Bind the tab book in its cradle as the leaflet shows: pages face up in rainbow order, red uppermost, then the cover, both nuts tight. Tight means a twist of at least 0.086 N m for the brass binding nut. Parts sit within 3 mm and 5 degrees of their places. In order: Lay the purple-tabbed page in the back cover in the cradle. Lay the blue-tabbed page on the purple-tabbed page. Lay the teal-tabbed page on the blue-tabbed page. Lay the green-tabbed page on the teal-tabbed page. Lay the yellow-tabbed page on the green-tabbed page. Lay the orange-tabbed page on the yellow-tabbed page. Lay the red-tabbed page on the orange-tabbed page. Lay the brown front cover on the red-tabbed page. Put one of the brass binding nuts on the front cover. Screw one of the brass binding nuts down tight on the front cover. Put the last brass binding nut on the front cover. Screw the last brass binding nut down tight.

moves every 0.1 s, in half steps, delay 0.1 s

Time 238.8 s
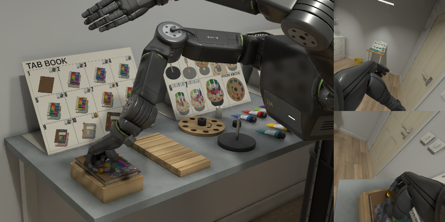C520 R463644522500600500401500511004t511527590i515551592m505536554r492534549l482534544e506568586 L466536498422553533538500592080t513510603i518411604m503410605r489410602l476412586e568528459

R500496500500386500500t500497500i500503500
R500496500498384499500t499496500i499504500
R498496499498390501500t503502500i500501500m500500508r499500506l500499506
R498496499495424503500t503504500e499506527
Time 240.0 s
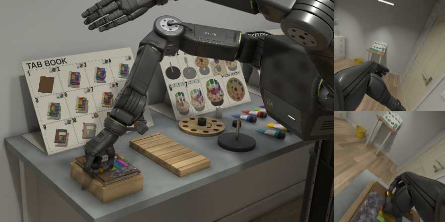C520 R463644522502600500414501450003t513528589i516552590m505536560r491534553l482533548e505566598 L466536498422553533538500592080t513510603i518411604m503410605r489410602l476412586e568527459

R504498499501608502500m500500497r500500498e505530427
R504500499501578502500t507519488i503483489r500500498l500500498
Rt508519487m500500497r500500498l500500498
R504500501502514501500
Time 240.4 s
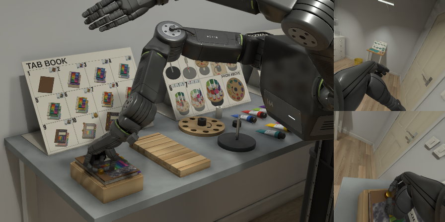C520 R463643522500600500400500509002t509528590i516550591m505536557r492533551l483533546e506569587 L466536498422553533538500592080t513510603i518411604m503410605r489410602l476412586e568528459

Rt509519487m500500498r500501498l500500498
R502500499
Rt507516491i503487492m500501499
R501500496500504500500t503506497i501494497m500501500r500499500l500500501
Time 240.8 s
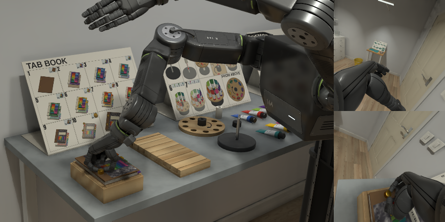C520 R463644522500600500401500516002t510529590i515550591m505537554r492534549l482533544e506570586 L466536498422553533538500592080t513510603i518411604m503410605r489410602l476412586e568528459

Rt500499500i500501500m500500501r500499501
R503502495500490500500t500498500
R503502497500472500500i500502500
R502500499500458500500t501498500i500502500
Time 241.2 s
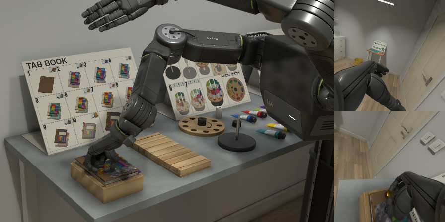C520 R463644521500600500401500513004t509527590i515552591m505537555r492533549l482533545e506570586 L466536498422553533538500592080t513510603i518411604m503410605r489410602l476412586e568528459

R502498501500454500500t500494501i499504500m500500501r500500501
R501496502500452500500t503494501i499505500m500500504r500500503l500500501
R501498502500452500500t503496500m500500505
R502498501500452500500t504499500i500501501m500500505r500501503l500500501
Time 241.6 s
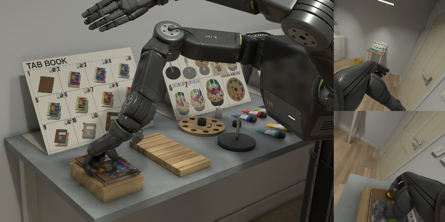C520 R463644521500600501401500485012t511522591i514556591m505537557r492533551l482533546e505569591 L466536498422553533538500592080t513510603i518411604m503410605r489410602l476412586e568528459

R502498501498454499500t503503500i500498501m500500504r500501504l501500504
R501498502498468501500t502505500i500496501
Ri501495500r500500502
R502500501500498500500i501495500
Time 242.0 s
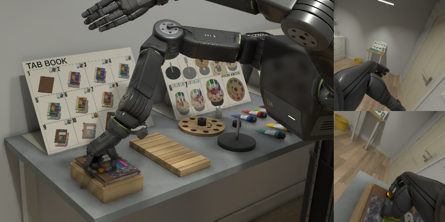C520 R463644521500600500408500461008t514524591i514555592m505536562r492534555l482533549e505569597 L466536498422553533539500592080t513510603i518411604m503410605r489410602l476412586e568528459

Rt500502500i501495500
R502500499500504500500i500500499
R504500501500506500500t501504497i501494496m500500499r500500499
R504500501500516500500t502512493i503487492m500500497r500500497l500500498
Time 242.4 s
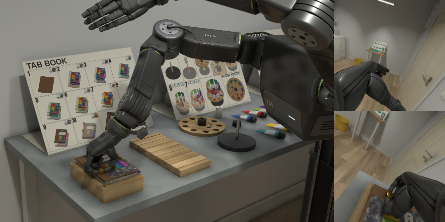C520 R463644521500600500408500462005t514526591i515552592m505536562r492534556l482533550e505569597 L466536498422553533538500592080t513510603i518411604m503410605r489410602l476412586e568528459

R504498501500530500500t502518489i504481488
R504498501500538500500t502517490m500500497
R504498501500542500500t503519489i498482488m500500497r500500498l501500498
R501498504500544500500t506517490i501482488r500500498
